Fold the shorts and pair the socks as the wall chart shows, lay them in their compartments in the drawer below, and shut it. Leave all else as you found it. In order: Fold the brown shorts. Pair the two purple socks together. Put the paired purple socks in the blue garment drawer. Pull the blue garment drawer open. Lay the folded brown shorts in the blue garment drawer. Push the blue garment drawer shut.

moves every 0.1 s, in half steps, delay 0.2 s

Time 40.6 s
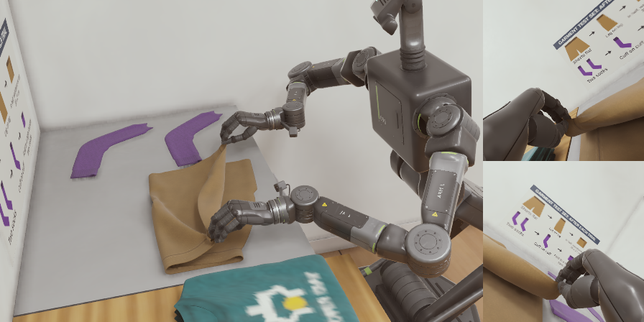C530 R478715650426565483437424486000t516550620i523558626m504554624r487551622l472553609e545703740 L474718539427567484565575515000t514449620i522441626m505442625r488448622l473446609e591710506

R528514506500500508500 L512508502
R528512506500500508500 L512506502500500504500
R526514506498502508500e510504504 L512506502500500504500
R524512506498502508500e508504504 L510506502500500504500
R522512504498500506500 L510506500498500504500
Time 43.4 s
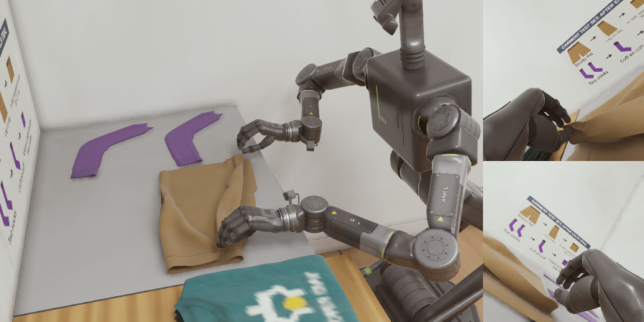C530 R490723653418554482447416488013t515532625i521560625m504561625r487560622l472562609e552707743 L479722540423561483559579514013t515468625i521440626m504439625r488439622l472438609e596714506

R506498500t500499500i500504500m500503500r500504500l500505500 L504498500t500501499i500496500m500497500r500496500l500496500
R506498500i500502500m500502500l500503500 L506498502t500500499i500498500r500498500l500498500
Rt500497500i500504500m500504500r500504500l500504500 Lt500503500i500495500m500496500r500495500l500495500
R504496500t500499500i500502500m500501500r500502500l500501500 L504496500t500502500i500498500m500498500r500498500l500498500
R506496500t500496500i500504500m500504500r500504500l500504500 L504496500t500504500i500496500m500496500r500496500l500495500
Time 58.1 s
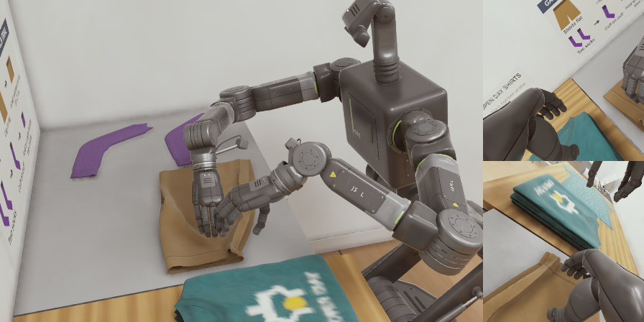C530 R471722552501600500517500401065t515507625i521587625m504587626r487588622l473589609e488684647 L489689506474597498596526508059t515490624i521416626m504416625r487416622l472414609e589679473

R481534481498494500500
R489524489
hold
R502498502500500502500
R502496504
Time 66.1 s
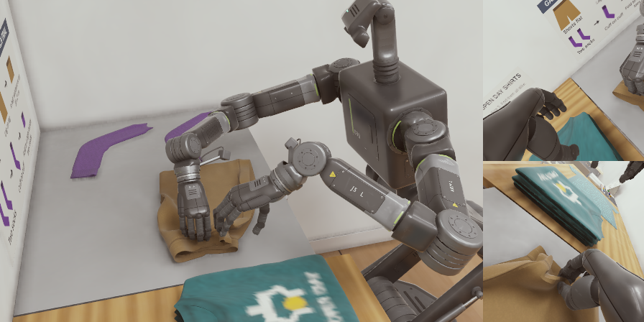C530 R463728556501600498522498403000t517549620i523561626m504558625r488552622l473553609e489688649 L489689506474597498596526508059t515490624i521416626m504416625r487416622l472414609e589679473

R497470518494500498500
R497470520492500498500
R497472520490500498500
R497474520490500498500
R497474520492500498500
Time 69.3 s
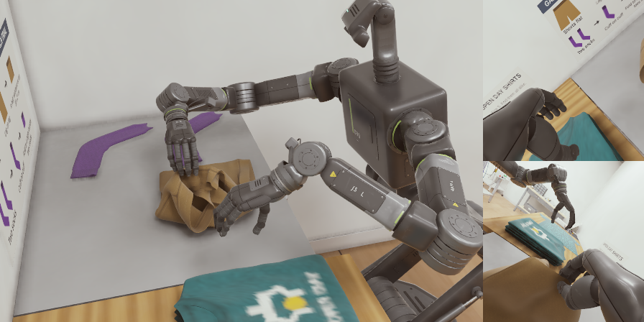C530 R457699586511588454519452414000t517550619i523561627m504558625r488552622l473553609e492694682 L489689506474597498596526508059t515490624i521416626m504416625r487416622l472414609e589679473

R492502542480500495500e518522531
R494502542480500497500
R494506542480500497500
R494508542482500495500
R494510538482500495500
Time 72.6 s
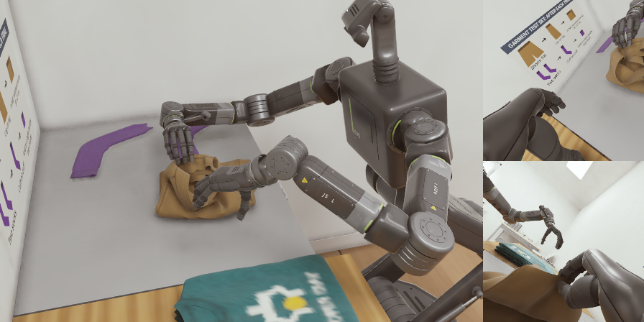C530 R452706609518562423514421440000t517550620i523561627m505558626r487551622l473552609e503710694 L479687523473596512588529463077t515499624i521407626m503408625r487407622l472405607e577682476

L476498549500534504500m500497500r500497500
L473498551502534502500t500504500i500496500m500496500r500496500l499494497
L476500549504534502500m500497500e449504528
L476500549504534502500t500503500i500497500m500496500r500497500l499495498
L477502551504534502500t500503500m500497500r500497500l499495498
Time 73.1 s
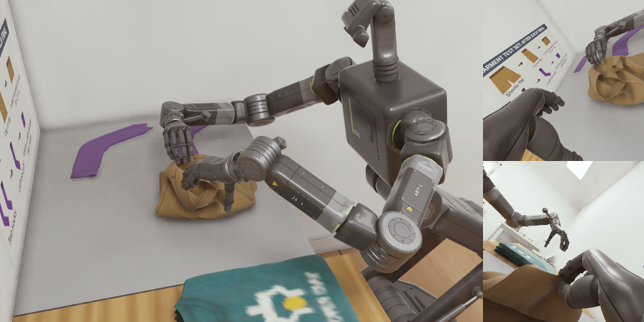C530 R452706609518562423514421440000t517550620i523561627m505558626r487551622l473552609e503710694 L471687537477595522569532435091t515506624i521400626m504401625r487400622l473403606e561684483

L477504551504532502500i500498500m500497500r500497500l499495498
L480506549502528504500t501502499i500498499m500497500r500497500l500496498
L480504547502528504500
L482504543502526502500t500503500i500496499m500498500r500498500l500498499
L484504541504524502500m500498500r500498500
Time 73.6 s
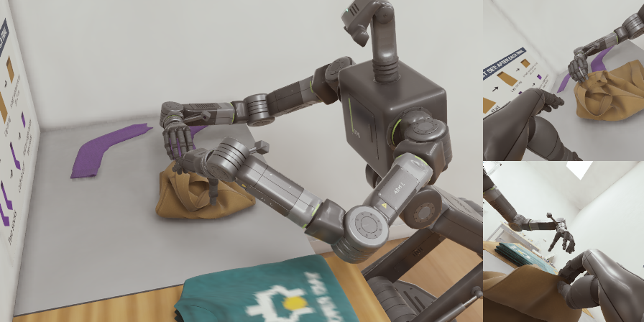C530 R452706609518562423514421440000t517550620i523561627m505558626r487551622l473552609e504710694 L465688551483594530547535419096t515509624i521400626m504396625r487396622l472397603e548686493

L484506539502522502500i500496499m500499500r500499500
L486506535502520502500t501500500i500497499m500499500r500499500l500499499
R502496500 L488504531502518500500m500499500
L495500518t500501500
L500498506
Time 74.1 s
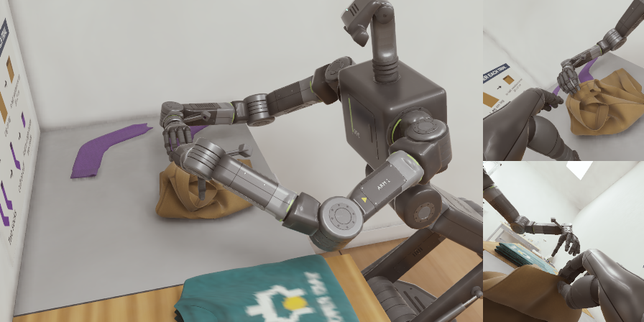C530 R452706610518562423514421440000t517550620i523561627m505558626r487551622l473552609e504710694 L461690561488593536529538412096t515512623i521395624m504394626r487394622l472398603e538686503

L502498498500500502500
hold
hold
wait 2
L504502500500502502500t500497501i500501501m500501500r500502500l499498499
L504506502502506502500t500490503i500505502m500503500r500504500l499499500
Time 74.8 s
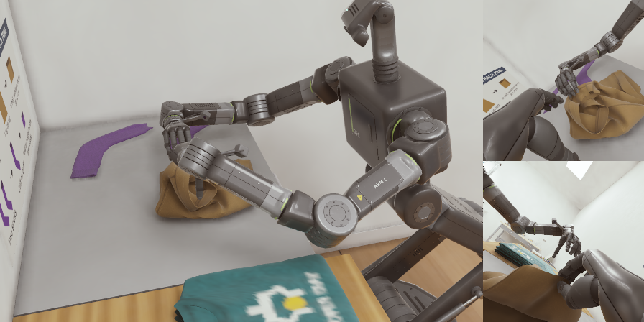C530 R452706610518562423514421440000t517550620i523561627m505558626r487551622l473552609e504710694 L460690562488593536528538412096t515513623i521395624m504394626r487393622l473399604e537686504

L504510502504508502500t500499501i500503501m500500499
L504510502504508504500t500487503i499509502m500505500r500504500l500502501
L506512504502510506500t500499500i500502500m500502500r500501500l500501500
L506512504502510506500t500497499i500503499m500506500r500504500l500502501
L504514504504510504500t500501499i500500499m500505500r500504500
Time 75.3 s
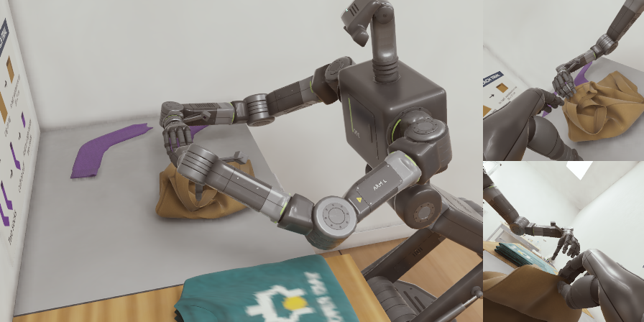C530 R452706610518562423514421440000t517550620i523561627m505558626r487551622l473552609e504710694 L461693563488591539521540411087t515502626i521403626m504398625r487399622l472400604e537689505

L502514504504512504500t500499499i500503499m500505500r500504500l500501501
L504516506504512506500t500497500i500504500m500505500r500504500l500505502
L504516506504512506500t500491501i500505501m500502500r500506500l501507503e496506508
L504518506504514506500t500499500i500503500m500502500r500501500l500499500
L502516506504514506500t500497500i500505500m500505500r500504500l500501501
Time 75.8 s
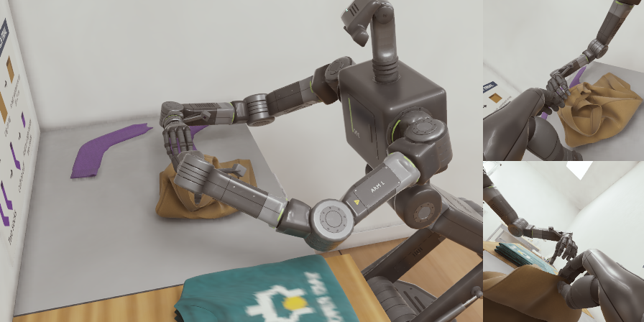C530 R452706610518562423514421440000t517550620i523561627m505558626r487551622l473552609e504710694 L461698565488590543509544411079t515500625i521407625m504405625r487405622l472405607e536692507

L502518508504514506500t500499499i500503499r500504500l500505502
L504518508504514506500t500495500i500504500m500507500r500507500l500508503
L504518508504514508500i500505500m500505500l500509502
L502518506504512508500t500494500i500506500m500505500r500505500l500507501
L502518508504510504500t500497500i500505500m500505500r500505500l500505500
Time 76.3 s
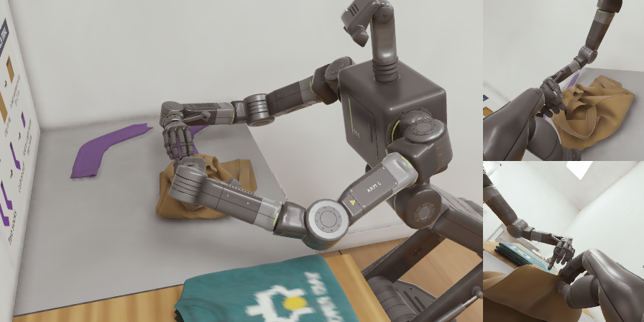C530 R452706610518562423514421440000t517550620i523561627m505558626r487551622l473552609e504710694 L461703567489588547496547412069t515495625i521412625m504411625r487411622l472410609e535693510

L502520508502506502500t500495500i500505500m500505500r500505500l500504500
L502518508i500505500m500505500r500505500l500504500
L502516508t500494500i500505500m500505500r500505500l500505500
L502514510t500497500i500504500m500505500r500505500l500503500
L500516510t500496500i500504500m500505500r500505500l500504500
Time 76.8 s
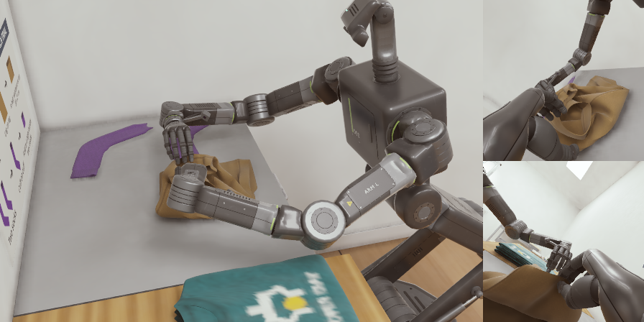C530 R452706610518562423514421440000t517550620i524561627m505558626r487551622l473552609e504710694 L461708569489586549489548413053t515488625i521421625m504420625r487420622l472420609e534697514

L500514510t500496500i500503500m500505500r500504500l500502500
L500512508t500496500i500504500m500505500r500504500l500503500
L502512506t500495500
L502510506t500495500i500503500m500503500r500503500l500503500
L500508506t500496499m500501500
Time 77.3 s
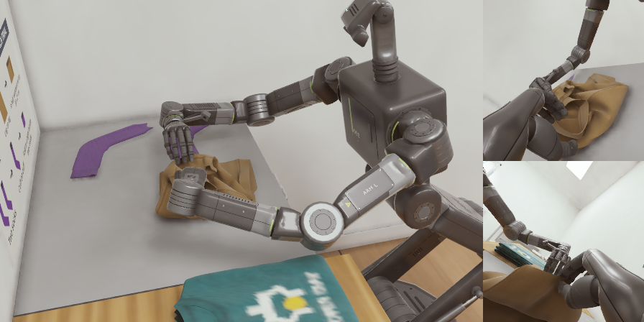C530 R452706610518562423514421440000t517550620i524561627m505558626r487551622l473552609e504710694 L460713572489586549489548413040t515482625i521427625m504427625r487426622l472424609e533699516

L500508506t501488498i500506499m500504499
Lt500498500i500501500m499500500
Lt500496500i500502500m500501500r500503500l500504500
Lt499504501i500497501m500499501r500500499l501500500
Lm500499500l500499500
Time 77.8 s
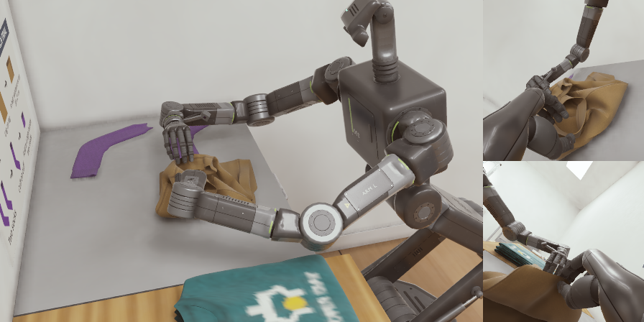C530 R452706610518562423514421440000t517550620i524561627m505558626r487551622l473552609e504710694 L460715573489586549489548413029t515474624i521431625m504430625r487429622l472428609e533699516

Lr500499500
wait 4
L504498498
hold
hold
hold
L502502502
L502508506
L502514510
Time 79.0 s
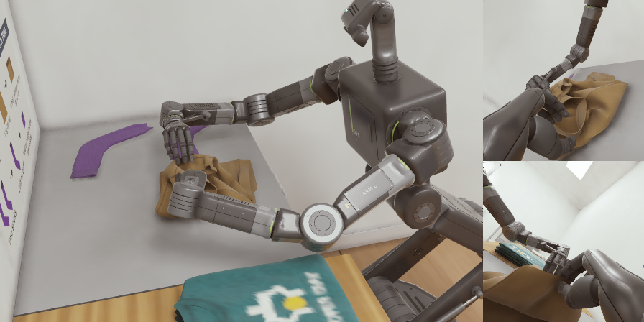C530 R452706610518562423514421440000t517550620i524561627m505558626r487551622l473552609e504710694 L460715573489586549490548413033t515477625i521429626m504429625r487428622l472426609e533700516

L499514512
L499516512
L499516512502502500500
L502516510
L502516510
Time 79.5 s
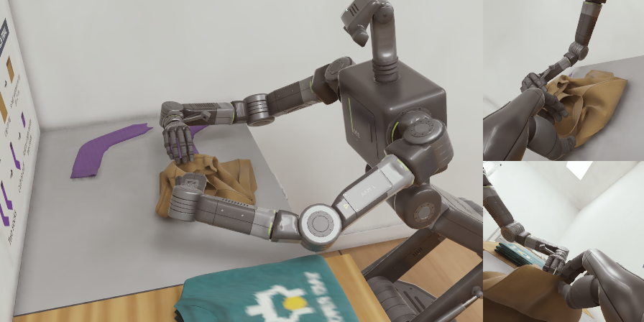C530 R452706610518562423514421440000t517550620i524561627m505558626r487551622l473552609e504710694 L459720576489586550489549413033t515477625i521429626m504429625r487429622l472426609e533702519

L500514510500500502500
L500510508
L502504504
hold
hold
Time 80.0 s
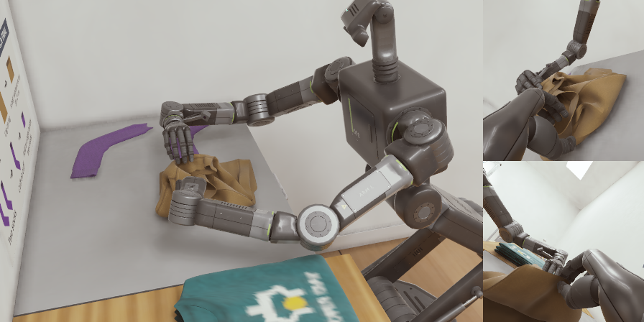C530 R452706610518561423514421440000t517550620i524561627m505558626r487551622l473552609e504710694 L459723579489586550489549414033t515477625i521429626m504429625r487429622l472426609e532703521

Lt500497500i500504500m500502500r500503500l500503500
Lt500496499i500503499m500501500r500506500l500506500
Lt501486497i500508498m500503499r500506500l500506500
Lt500499500i500501500m500500501r500501500l500502500
Lt501493499i500505500m500502500r500503500l500503500
Lt499504502i500499501r500502500
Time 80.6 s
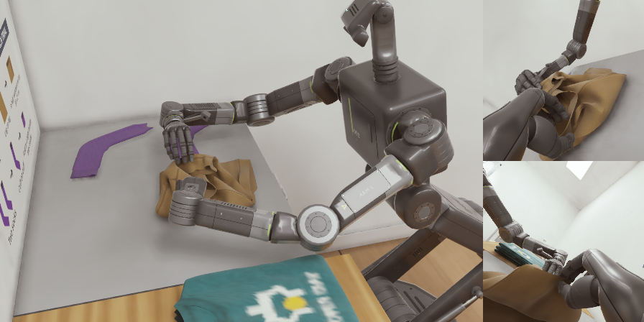C530 R452706610518562423514421440000t517550620i524561627m505558626r487551622l473552609e504710694 L459723579489586550488549414020t516468623i521435625m504431625r487434622l472432609e532703521

Lt500500501i500502500m500505500
hold
Lt500495499i500502500m500501500r500502500l500502500
Lt502481494i500510497m500503498r500504500l500504500
Lt500498500i500502500m500503500r500503500
Lt499502501i500502500m500504500r500503500
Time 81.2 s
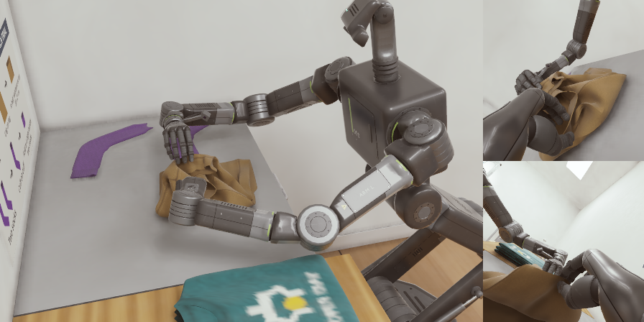C530 R452706610518561423514421440000t517550620i524561627m505558626r487551622l473552609e504710694 L459723579489586550488549414017t515468624i521437625m504435625r487437622l472435609e532703521

Li500499502m500503501r500501500
Lt500496499i500502500m500501500r500503500l500503500
Lt502478492i500511496m500505498r500504500
Lt504469486i499516493m500508496l500504500
Lt504474487i499514494
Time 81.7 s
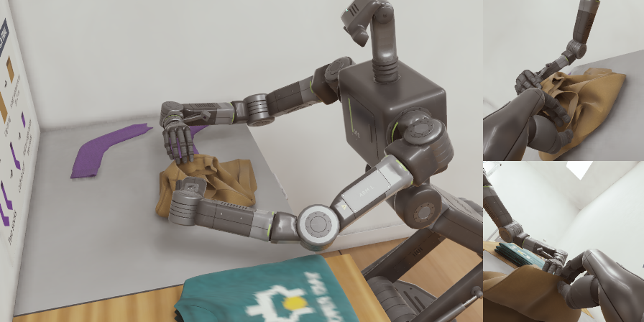C530 R452706610518561423514421440000t517550620i524561627m505558626r487551622l473552609e504710694 L459723579489586550488549414008t515463623i521441625m504439625r487441622l472439609e532703521

Lt506469481i499520491m501508497r500502500
Lt507469480i499521490
Lt507468479i500522490m501508497r500502500l501501500
Li501523489m500509496r500502500l501502500
Lt506471481
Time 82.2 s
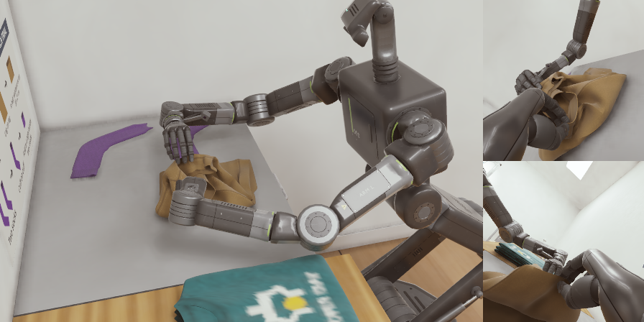C530 R452706610518561423514421440000t517550620i524561627m505558626r487551622l473552609e504710694 L459723579489586550488549414000t515452620i521442625m504444623r487444622l472442609e532703521

Li497523489r500502500l500502500
Li499524489m501510496
hold
Lr500501499l500501500
Lt507472481m501510495r500502499
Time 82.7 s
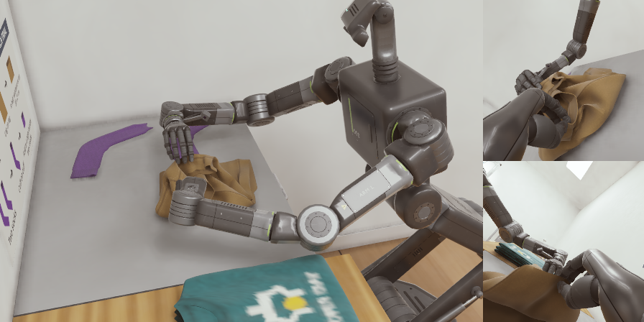C530 R452706610518561423514421440000t517550620i524561627m505558626r487551622l473552609e504710694 L459723579489586550488549414000t514449619i522444625m503444624r487447622l473445609e532703521

Li497524488
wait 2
L502488498498498498500t507472481m502510495l500501500e496488494
L500476498496496498500
L498468496494494498500
L498468496492494498500
L498464498492494498500
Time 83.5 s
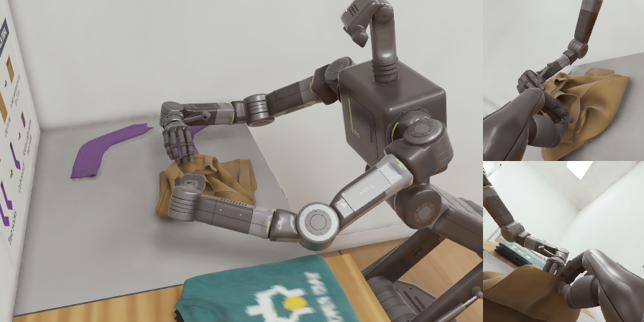C530 R452706610518561423514421440000t517550620i524561627m505558626r487551622l473552609e503710694 L458720578489587547491547412000t515448619i523444625m505444624r487448621l473447609e532701519

L496462498492492496500
L496460498492492496500
L496458500490492496500
L496458500490490496500
L496458500490490496500
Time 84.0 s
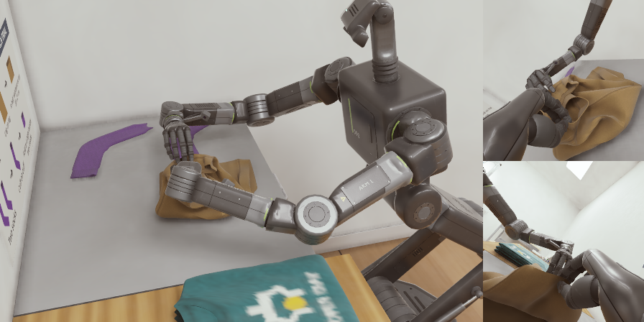C530 R452706610518561423514421440000t517550620i524561627m505558626r487551622l473552609e503710694 L456710578489591539499540408000t515448619i523444625m505444624r487448621l473447609e530694518

L496460500490492496500
L496458502488492495500
L494460504488492493500
L494462506488492493500
L492464508488492495500
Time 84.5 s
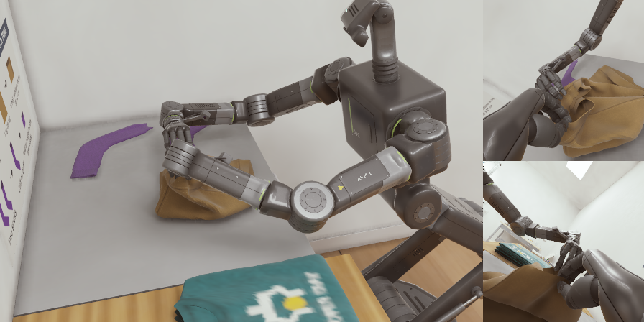C530 R452706610518561423514421440000t517550620i524561627m505558626r487551622l473552609e503710694 L455700578491595529508530405000t515448619i523444625m505444624r487448621l473447609e527685519

L492464510488492495500e485454521
L489464511488492495500e485452525
L489468511488494495500
L489472513490494496500m500511495
L491474514490494496500
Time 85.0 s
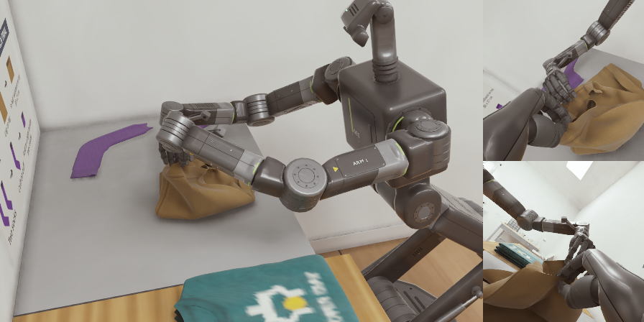C530 R452706610518561423514421440000t517550620i524561627m505558626r487551622l473552609e503710694 L451692581495598518516519403000t515448619i523444625m505444624r487448621l473447609e524674525

L493476512492494496500
L493478512492496498500t506472481
L494480510492496498500
L496484508494496498500
L498490506
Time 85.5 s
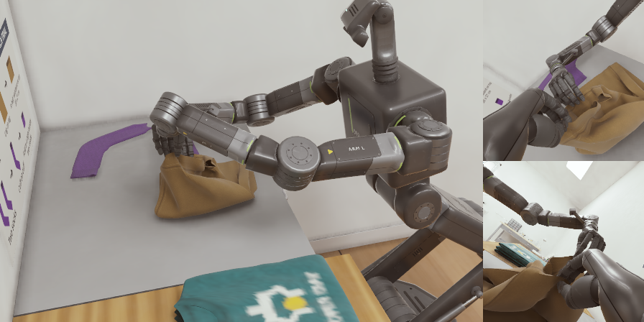C530 R452706610518561423514421440000t517550620i524561627m505558626r487551622l473552609e503710694 L449686584498599510521510403000t515447619i523443625m503445624r487448621l473447609e521666534

hold
L504496498
hold
hold
hold
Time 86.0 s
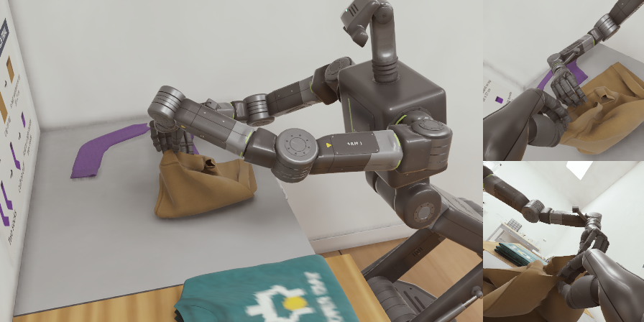C530 R451706610518562423514421440000t517550620i524561627m505558626r487551622l473552609e503710694 L448685585498600509522509403000t515447619i523443625m503445625r487448621l473447609e521664535

hold
Re498494504
Re495480514
Re493468520
Re493462522
Re493460520
Re491462516
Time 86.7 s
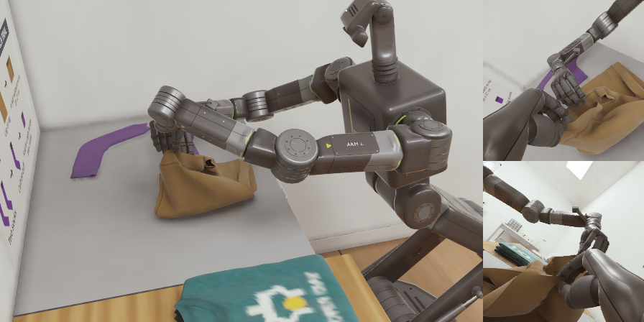C530 R452706610518561423514421440000t517550620i524561627m505558626r487551622l473552609e502704698 L448685585498600509522509403000t515447619i523443625m503445625r487448621l473447609e521664535

Re491462514
Re491462512
Re494464508
hold
hold
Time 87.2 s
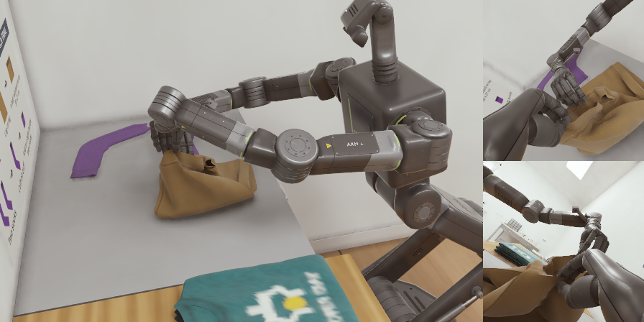C530 R451706610518561423514421440000t517550620i524561627m505558626r487551622l473552609e501696702 L448686585498600509522509403000t515447619i523443625m503445625r487448621l473447609e521664535

hold
hold
hold
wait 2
R504502496498500500500 L502502498498500500500
R506506492494500500500 L500510498496500500500
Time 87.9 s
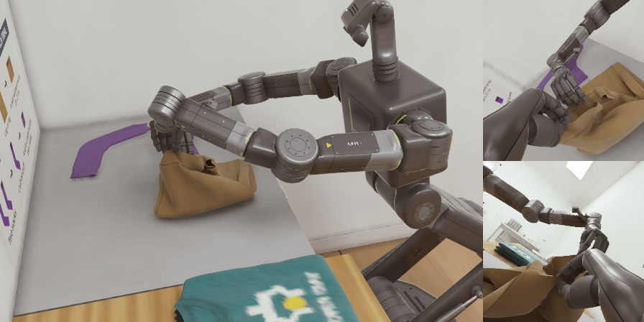C530 R452706610518561423514421440000t517550620i524561627m505558626r487551622l473552609e501694702 L448685585498600509522509403000t515447619i523443625m503445625r487448621l473447609e521664535

R509510488492502498500 L498514500496500500500
R509510488492502498500 L498516498496500500500
R511512489492500500500 L500518498496500500500
R511510489492500500500 L500518498496500500500
R509510488494500498500e505528486 L500516500496500500500e498494508
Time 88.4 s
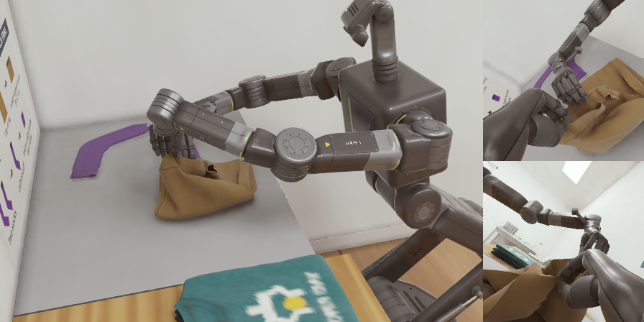C530 R453709607518556419512417445000t517550620i524561627m505558626r487551622l473552609e501698701 L447690584499600505522505403000t515447619i523443625m503445625r487448621l473447609e520665537

R506506490494500498500e503526486 L500512500e500490506
R506504494e500516490 L502504498498498500500
hold
L504498498
R502496498
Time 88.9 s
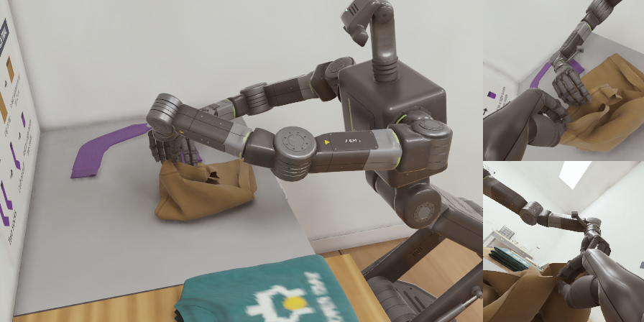C530 R454711605519553417511415449000t517550620i524561627m505558626r487551622l473552609e503702700 L446693585499600503523503403000t515447619i523443625m503445625r487448621l473447609e520664538

hold
hold
hold
R504496496
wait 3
B500496500
B499486500
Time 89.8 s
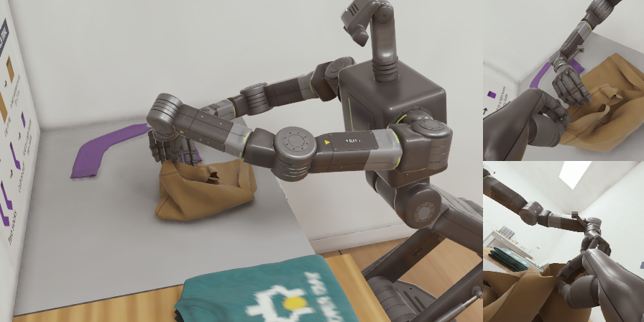C530 R454711605519553417511415449000t517550620i524561627m505558626r487551622l473552609e502702699 L446693584499600503523503403000t515447619i523443625m503445625r487448621l473447609e520664538

B498472500
B497460500
B497452500
R500498506 B496451500
B497458501
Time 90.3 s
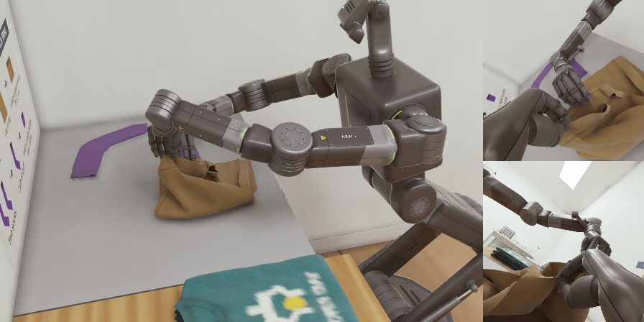C530 R452710614519553417511415448000t517550620i524561627m505558626r487551622l473552609e500702710 L444693594499600503523504403000t515447619i523443625m503445625r487448621l473447609e518664548

B498469501
B499483500
hold
hold
hold
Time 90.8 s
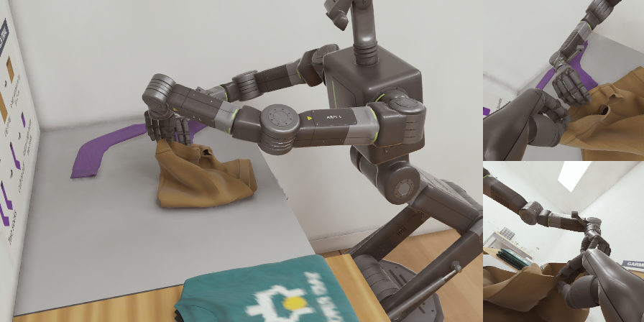C530 R447711635519552417511415449000t517550620i524561627m505558626r487551622l473552609e495702729 L439693614499600503523503403000t515447619i523443625m503445625r487448621l473447609e514664566

hold
hold
hold
hold
hold
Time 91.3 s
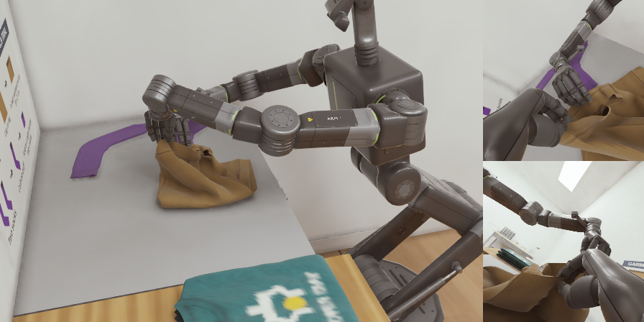C530 R447711634519553417511415449000t517550620i524561627m505558626r487551622l473552609e496702729 L440693614499600503523503403000t515447619i523443625m503445625r487448621l473447609e514664567

hold
hold
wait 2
R502500498t504530480
Rt502521488i496476490m499489495r500502500l500502500
R504502500t499502499i497488495m499495497r500505500l500505500e502514492
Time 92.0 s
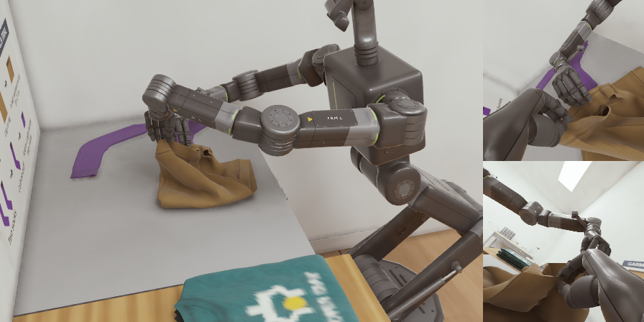C530 R447711634519553417511415449000t517550620i524561627m505558626r487551622l473552609e496703729 L440693614499600503523503403000t515447619i523443625m503445625r487448621l473447609e514664567

R504502500t498488504i497496498m499500499r500507500l500506500e504516492
R504504500t498483504i497501498m500503499r500509500l500506500e502514492
Rt499484504i498499499m500502500r500504500l500505500e500512492
R504502500t500487502i499505500m500505501r500506500l500507500
Rt500496500i500503500m500503500r500503500l500505500e500510492
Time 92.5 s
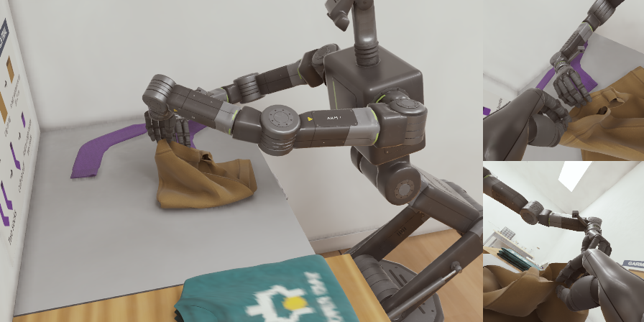C530 R448712634519553417511415449007t515537624i521558625m504559625r487559622l473559609e497706727 L440693614499600503523503403000t515447619i523443625m503445625r487448621l473447609e514664567

R502500502502498502500t500497500i500505500m500504500r500505500l500505500
R502502502t500501500i501502501m500502500r500502500l500502500e500510492
R504502502502500500500t500497500i500504500m500504500r500504500l500504500e502512494
R504502500502500500500t500498500l500502500e504512496
R502498502502500502500t500495500i500505500m500505500r500505500l500505500e502506496
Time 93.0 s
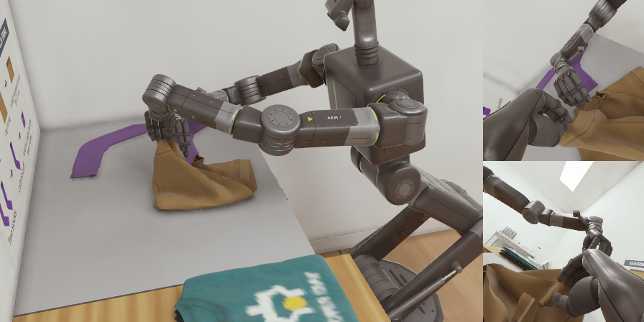C530 R448713635519553418512415448020t515529625i521564626m504564625r487564622l472566609e498708727 L440693614499600503523503403000t515447619i523443625m503445625r487448621l473447609e514664567

R504502504t500498500i500502500m500502500r500502500l500502500e502508496
R504500504502500500500t500495500i500505500m500504500r500504500l500505500e502506496
R504500504504500500500t500498500i500502500m500501500r500502500l500502500e502506496
R502496506506500500500t500496500i500504500m500504500r500504500l500504500e502504498
R502498506506502502500t500498500i500502500m500502500r500502500l500502500e502504500
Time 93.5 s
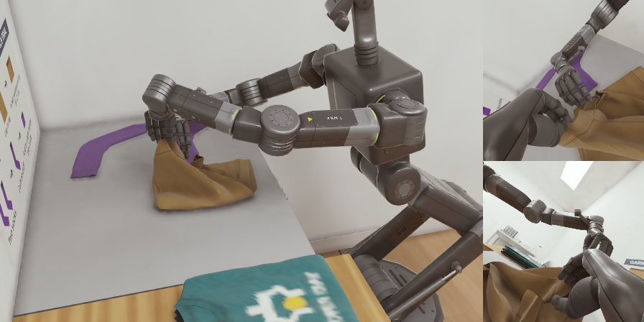C530 R448714636519555419512417446030t515524625i521569625m504569625r487570622l472572609e498710726 L440693614499600503523503403000t515447619i523443625m503445625r487448621l473447609e514664567

R502496508506502502500t500496500i500503500m500504500r500503500l500503500e502502504
R501494510508502502500t500498500m500502500e502498506
R501492514508500502500t500497500i500503500m500503500r500503500l500503500
R501492514508500502500
R501494516508502500500t501497500i500503500m500502500r500503500l500503500
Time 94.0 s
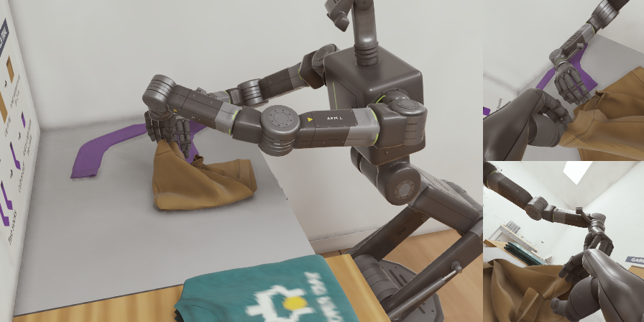C530 R447714639517560422513420441038t514521625i521573625m504573625r487574622l472576609e499710728 L440693614499600503523503403000t515447619i523443625m503445625r487448621l473447609e514664567

R501494518508502500500m500502500
R501492520508502502500t500497500i500502500m500502500r500502500l500502500
R501490520508502502500t500498500m500502500l500502500
R501490522506500502500t500498500i500502500m500502500r500502500l500502500
R501490524506500502500t500498500i500502500m500502500r500502500l500502500
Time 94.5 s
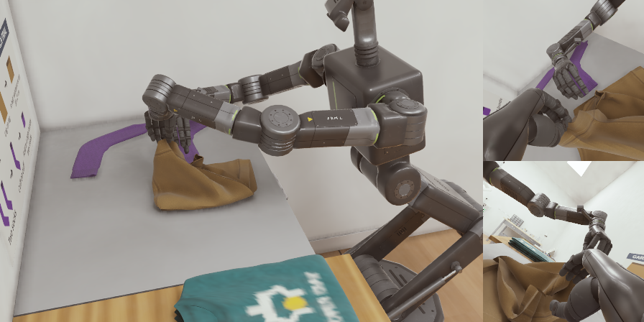C530 R447713644515566426513425435045t515517625i521577625m504577625r487577622l472579609e500707732 L440693614499600503523503403000t515447619i523443625m503445625r487448621l473447609e514664567

R501488526508502502500t500497500i500502500m500502500r500503500l500502500
R501488524508502500500t500498500i500502500
R501490514
R502496504502500500500
R502498498
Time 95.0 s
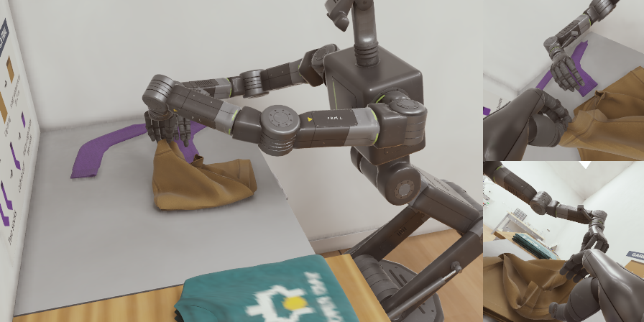C530 R447711651513570430513429431051t515514625i521579625m504579625r487580622l472582609e501704736 L440693614499600503523503403000t515447619i523443625m503445625r487448621l473447609e514664567

hold
Rr500499500
R502492498502504494500i500499500
R500488500503506488500t500501500
R500486502505508486500
R498488502505510484500l500499500
